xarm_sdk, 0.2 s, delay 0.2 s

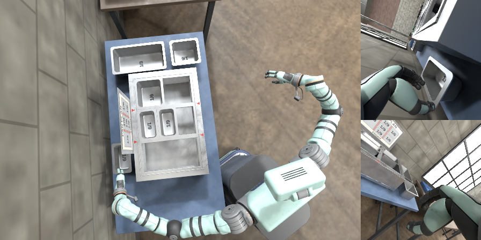R 520 -330 263, 34 16 -93, 84 40 37, 37, tips 13 15 104, 18 64 105, 3 65 105. L 583 605 113, 37 16 -91, -80 55 -23, 38, tips 12 -14 105, 18 -64 105, 3 -65 105. Base. Camera 493 257 1349, 12 -8 -99, -59 -81 0
right.set_servo_cartesian([519.9, -330.0, 263.1, 158.0, 0.0, 115.3])
right.set_gripper_position(393)
right.move_thumb(12.6, 14.5, 104.1)
right.move_index(17.6, 64.1, 105.4)
right.move_middle(3.4, 64.7, 104.9)
left.set_servo_cartesian([583.3, 604.8, 113.3, -165.8, 19.6, -119.5])
left.set_gripper_position(400)
left.move_thumb(12.2, -14.0, 104.9)
left.move_index(18.1, -64.3, 105.1)
left.move_middle(3.5, -64.7, 105.4)
base.move(0.0, 0.0, 0.0)

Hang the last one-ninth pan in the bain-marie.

right.set_servo_cartesian([519.9, -330.1, 263.0, 158.0, -0.1, 115.3])
right.set_gripper_position(396)
right.move_thumb(12.9, 15.0, 104.1)
right.move_index(17.5, 64.2, 105.4)
left.set_servo_cartesian([585.9, 602.6, 100.8, -165.9, 19.8, -119.4])
left.set_gripper_position(403)
left.move_thumb(12.3, -13.7, 104.9)
left.move_index(18.0, -64.4, 105.1)
base.move(0.0, 0.1, 0.0)
